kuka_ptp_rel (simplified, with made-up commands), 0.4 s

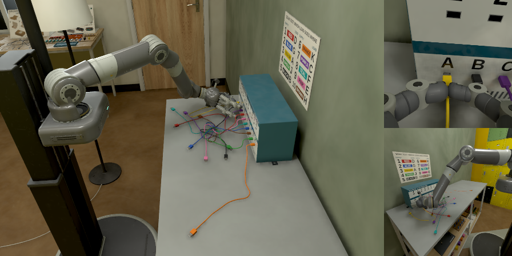R joints -34 78 18 71 71 -71 70, 758 440 72, 94 -3 -34, -2 -100 4, 0, tips 0 -12 158, 30 110 168, 0 9 161, -30 110 168. Torso joints 890. Base. Camera 510 -1015 893, 0 83 -55, 100 -4 -5

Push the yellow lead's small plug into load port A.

PTP_REL {A1 0.26, A2 0.30, A3 -0.09, A4 -0.93, A5 -0.28, A6 0.81, A7 -0.77}
